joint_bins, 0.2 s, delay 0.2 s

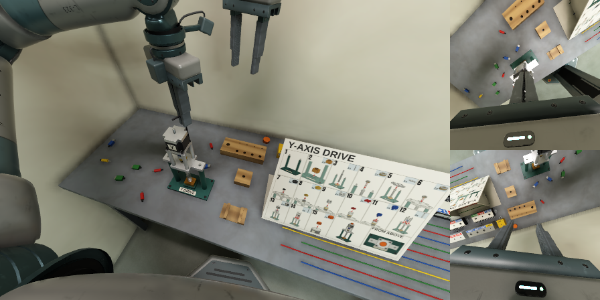R joints 131 3 -120 71 -42 83 89, 625 32 1187, -1 0 -100, 57 82 0, 60. L joints 109 41 -83 123 -67 98 -132, 457 169 1108, -1 0 -100, -60 -80 0, 3. Torso joints 677. Base. Head 9 50. Camera 132 13 1397, 63 10 -77, 15 -99 0

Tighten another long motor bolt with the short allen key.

128 128 128 128 128 128 128 120 138 129 116 128 131 119 212 1 128 128 128 128 128 128
